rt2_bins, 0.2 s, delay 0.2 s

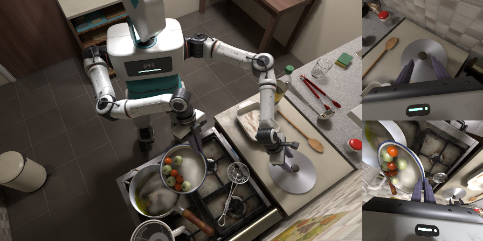R 535 149 1135, 38 20 -90, -57 82 -6, 8. L 606 564 993, 25 59 -77, 92 -40 -1, 60. Base. Camera 846 40 1978, -48 7 -88, 16 99 -1

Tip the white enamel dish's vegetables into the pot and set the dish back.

0 131 121 137 148 136 129 255 128 128 128 128 128 128 135 128 128 128
